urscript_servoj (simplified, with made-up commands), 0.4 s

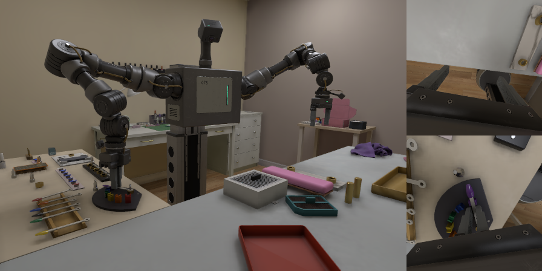R joints -2 106 -34 135 -53 -14 91, 243 -515 31, 2 -3 -100, -58 82 -4, 10. L joints -35 129 34 119 -67 23 146, 433 418 212, 0 0 -100, 0 -100 0, 110. Torso joints 669. Base. Camera 1108 -757 365, -80 57 -18, 58 82 2
right: servoj([-0.0367, 1.8447, -0.5931, 2.3522, -0.9194, -0.2461, 1.5849])
right: rq_move(231)
left: servoj([-0.6177, 2.2487, 0.5858, 2.0763, -1.1672, 0.3938, 2.5526])
left: rq_move(0)
set_torso([0.669])
set_base([0.000, 0.000, 0.0000])

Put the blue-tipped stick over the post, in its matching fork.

right: servoj([0.0731, 1.9848, -0.6965, 2.2774, -0.8431, -0.0709, 1.2832])
right: rq_move(189)
left: servoj([-0.6182, 2.2511, 0.5874, 2.0775, -1.1669, 0.3944, 2.5559])
set_base([0.000, 0.000, 0.0002])
